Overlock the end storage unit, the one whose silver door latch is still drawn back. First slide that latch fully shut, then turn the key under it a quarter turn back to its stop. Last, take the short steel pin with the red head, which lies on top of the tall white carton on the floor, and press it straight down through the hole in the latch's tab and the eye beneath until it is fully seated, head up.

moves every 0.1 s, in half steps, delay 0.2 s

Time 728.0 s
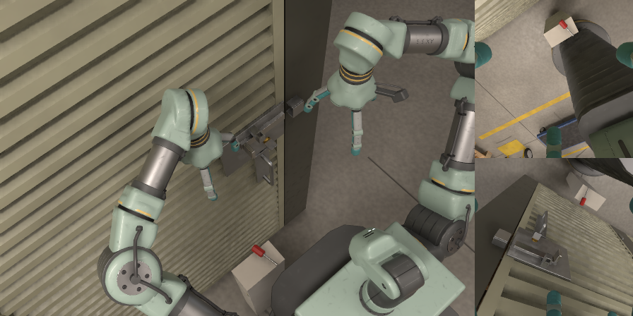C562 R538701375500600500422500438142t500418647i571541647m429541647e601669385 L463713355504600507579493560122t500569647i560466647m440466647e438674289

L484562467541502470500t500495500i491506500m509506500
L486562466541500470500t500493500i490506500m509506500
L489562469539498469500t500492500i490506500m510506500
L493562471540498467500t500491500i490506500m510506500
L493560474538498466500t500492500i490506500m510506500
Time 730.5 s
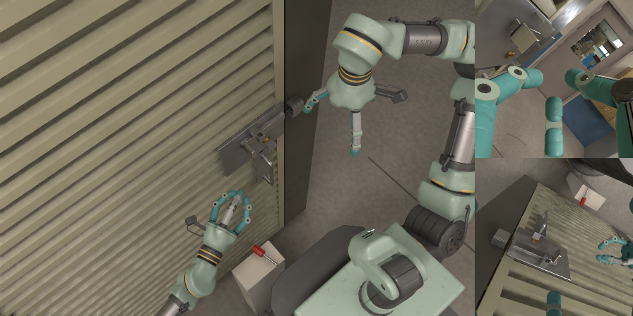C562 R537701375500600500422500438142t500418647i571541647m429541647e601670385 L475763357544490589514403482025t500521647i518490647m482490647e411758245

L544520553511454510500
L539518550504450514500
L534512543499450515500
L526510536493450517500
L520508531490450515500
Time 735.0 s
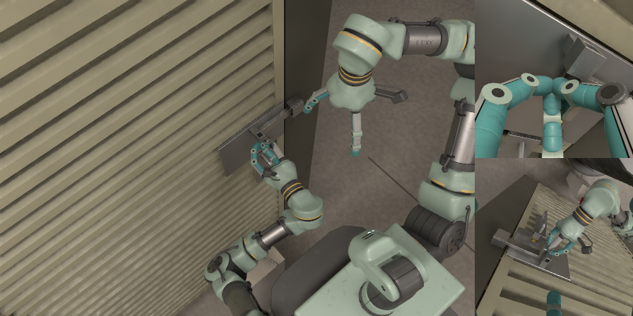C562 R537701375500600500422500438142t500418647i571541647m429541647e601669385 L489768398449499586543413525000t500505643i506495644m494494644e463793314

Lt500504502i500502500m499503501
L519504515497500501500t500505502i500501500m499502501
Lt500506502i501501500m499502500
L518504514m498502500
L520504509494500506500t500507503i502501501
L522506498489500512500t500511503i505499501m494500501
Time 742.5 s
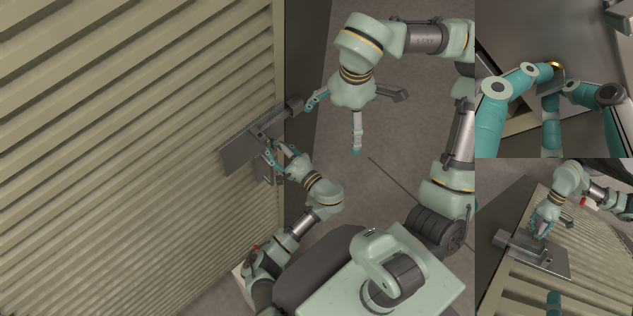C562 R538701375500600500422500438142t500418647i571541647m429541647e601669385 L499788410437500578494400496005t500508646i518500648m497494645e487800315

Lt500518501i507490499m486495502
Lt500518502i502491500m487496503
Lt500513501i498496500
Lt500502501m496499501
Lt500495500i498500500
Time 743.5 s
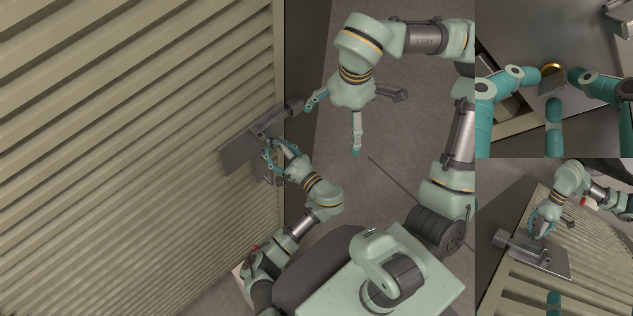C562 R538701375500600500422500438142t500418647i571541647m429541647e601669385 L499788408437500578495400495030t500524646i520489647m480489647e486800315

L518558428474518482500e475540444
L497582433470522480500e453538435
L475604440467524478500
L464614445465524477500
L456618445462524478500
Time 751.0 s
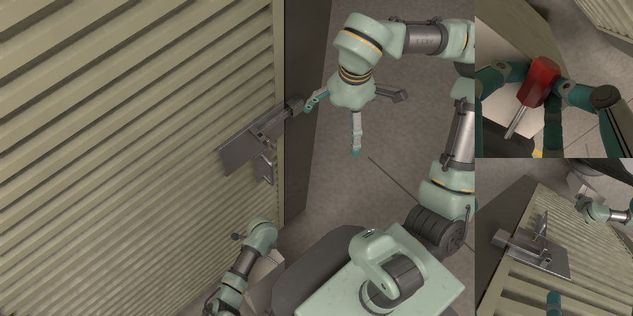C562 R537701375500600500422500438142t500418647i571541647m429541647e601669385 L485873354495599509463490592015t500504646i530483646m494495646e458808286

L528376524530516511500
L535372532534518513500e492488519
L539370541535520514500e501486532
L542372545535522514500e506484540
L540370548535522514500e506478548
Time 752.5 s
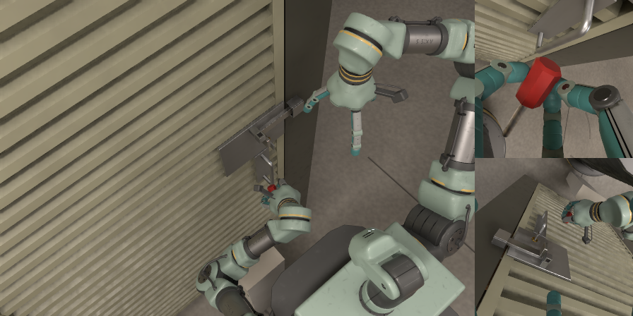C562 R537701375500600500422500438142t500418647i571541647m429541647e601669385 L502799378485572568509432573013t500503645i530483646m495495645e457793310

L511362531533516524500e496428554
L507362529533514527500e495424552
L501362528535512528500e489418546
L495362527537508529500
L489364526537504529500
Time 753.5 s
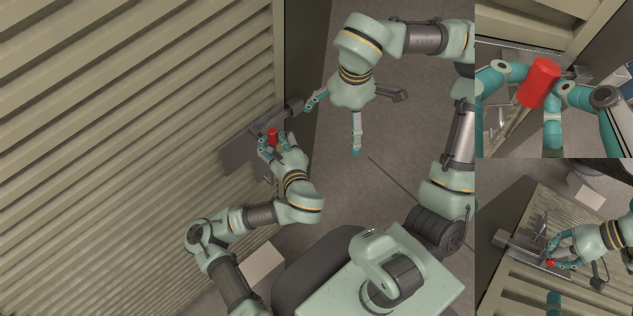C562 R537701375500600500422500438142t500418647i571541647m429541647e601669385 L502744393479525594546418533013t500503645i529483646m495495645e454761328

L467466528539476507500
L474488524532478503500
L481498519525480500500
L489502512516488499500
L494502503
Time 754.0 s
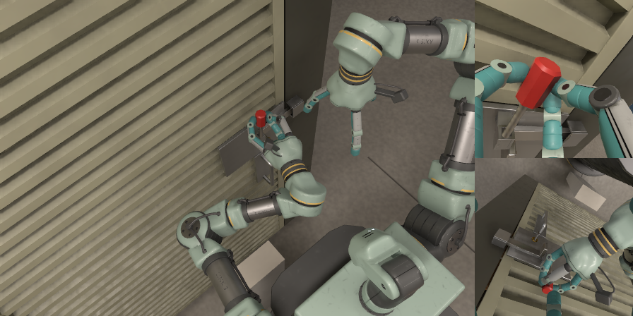C562 R537701375500600500422500438142t500418647i571541647m429541647e601669385 L495732399464497593551415517013t500503645i529483646m495495645e452755330

hold
hold
hold
hold
L502502496497500496500
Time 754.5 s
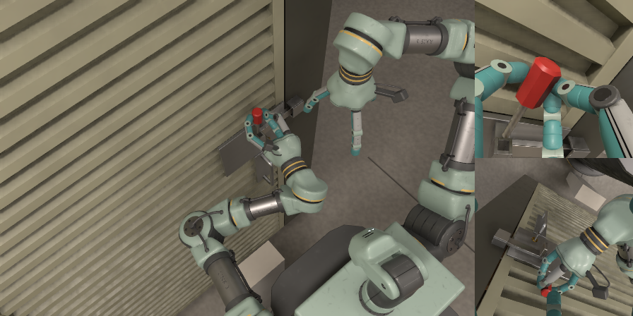C562 R537701375500600500422500438142t500418647i571541647m429541647e601669385 L493732400459491591549414514013t500503645i529483646m495495645e453756330

L504506497494500494500
L505512496
L504516497496500495500
L502520496
L502520496
L500526496
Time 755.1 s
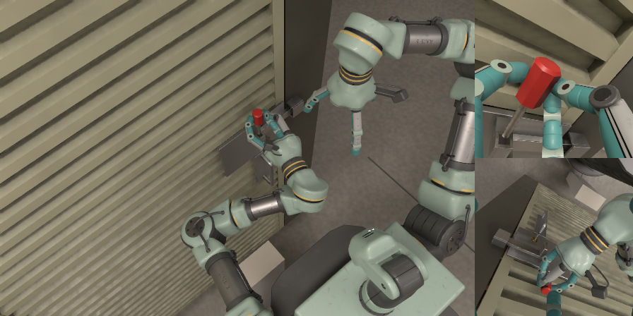C562 R538701375500600500422500438142t500418647i571541647m429541647e601669385 L494733400459495591547413516013t500503645i529483646m495495645e454757330

L499532497
L499542497
L498548499
L497556501
L497556501
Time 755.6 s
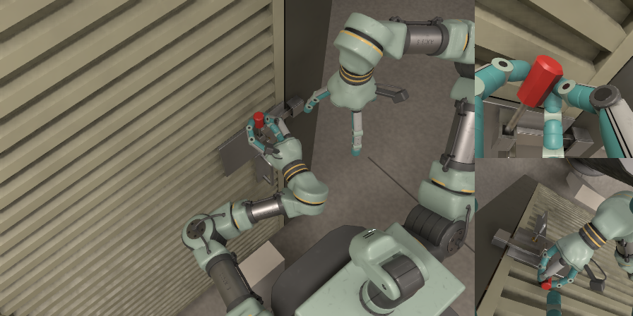C562 R538701375500600500422500438142t500418647i571541647m429541647e601669385 L494737400458494591547413516013t500504646i531486646m495496645e453760329

L497558501
L498556499
L498558499
L498554499
L498542499
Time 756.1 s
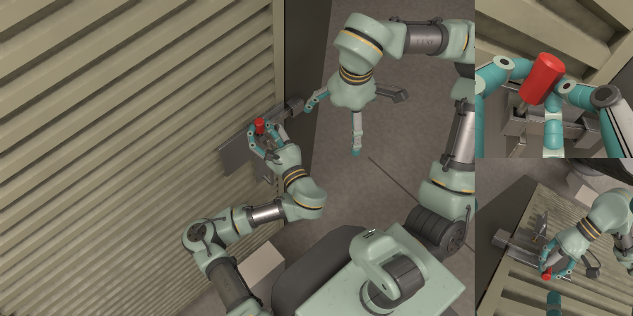C562 R538701375500600500422500438142t500418647i571541647m429541647e601670385 L494745400458494591547413516013t500505646i531488646m495497645e453763327

hold
hold
hold
hold
L496514495500500496500
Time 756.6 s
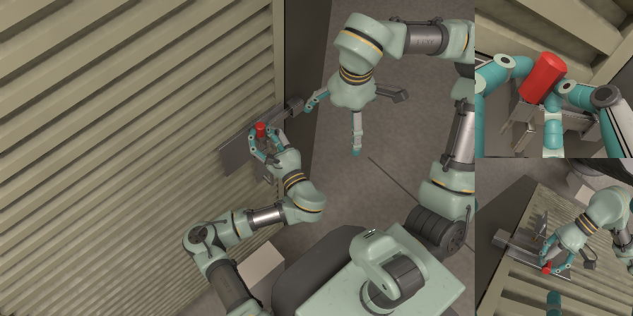C562 R538701375500600500422500438142t500418647i571541647m429541647e601669385 L494751400459494591547413516013t500505646i532490645m495496645e453766326

L494514494504500493500
L492514494506500489500
L492514494507500488500
hold
hold
hold
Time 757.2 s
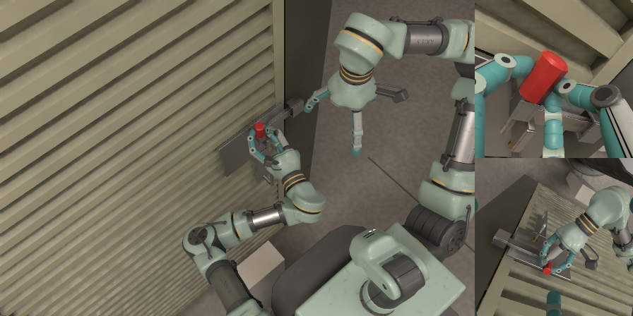C562 R538701375500600500422500438142t500418647i571541647m429541647e601669385 L494751400458492591543411512013t500505646i532490645m495497645e452767325

hold
L497512496t500478484i468514484m524514478
L500510496t500502496i483505494m503502494
L500508496t500526501i501495500m476486502
L498504495t500537501i508490501m471482503
L498500495t500536501i510488502m467480503
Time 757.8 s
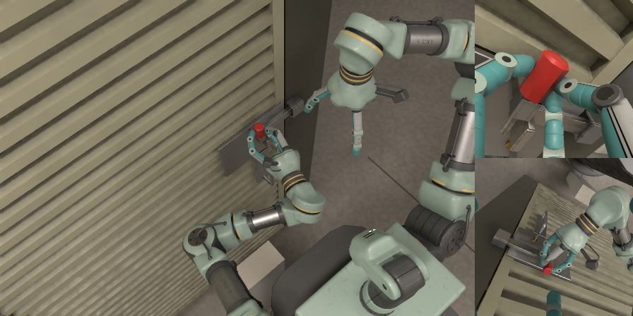C562 R538701375500600500422500438142t500418647i571541647m429541647e601670385 L493751400458492591541410511015t500507646i533492645m495498644e452767325

L497498494t500518499i507489501m481489500
L494500494t500505499i501494500m492495499
L493500492t500499500m498499500
L499502481
L509502466
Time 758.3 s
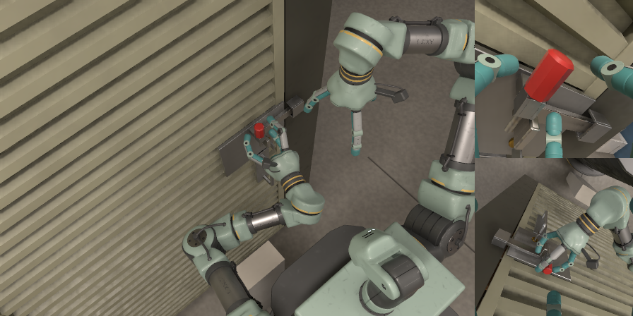C562 R538701375500600500422500438142t500418647i571541647m429541647e601669385 L493752399458493591541410512075t500546646i540478647m461477646e452768325

L522506446
L529506432
L534506423e534558486
L534506423e539556487
L529506432
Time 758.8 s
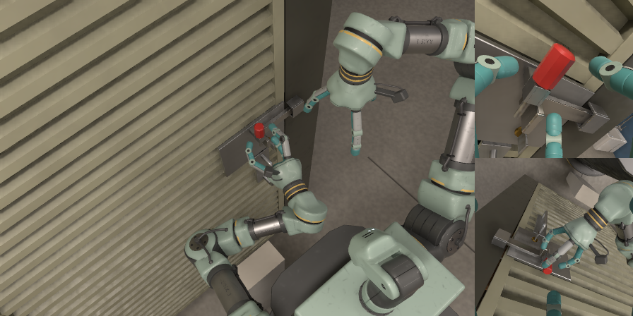C562 R538701375500600500422500438142t500418647i571541647m429541647e601669385 L495753393458493591541410512074t500545646i539477646m461477647e454773323

L524504447
L514502465
hold
L502502492
hold
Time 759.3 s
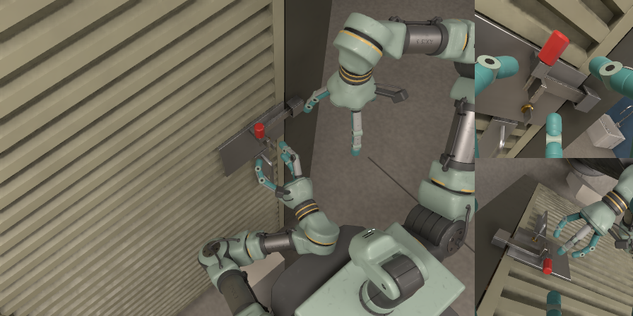C562 R538701375500600500422500438142t500418647i571541647m429541647e601669385 L500753380458493591541410512074t500545646i539477646m461477647e460783320

hold
hold
hold
hold
hold
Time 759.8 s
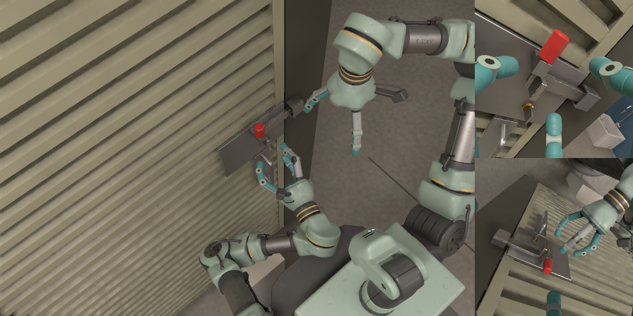C562 R537701375500600500422500438142t500418647i571541647m429541647e601669385 L501754380458493591541410512074t500545646i539477646m461477647e461784320

hold
hold
hold
hold
hold
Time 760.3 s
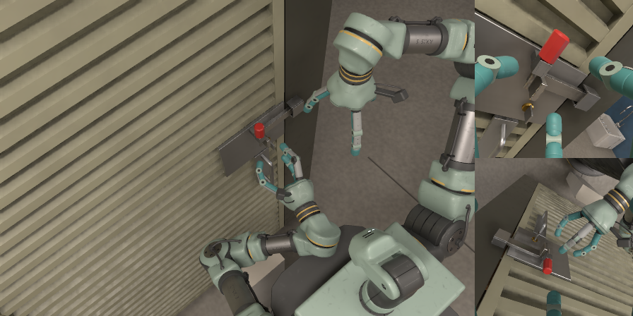C562 R537701375500600500422500438142t500418647i571541647m429541647e601669385 L501754380458493591541410512074t500545646i539477646m461477647e461784320

done
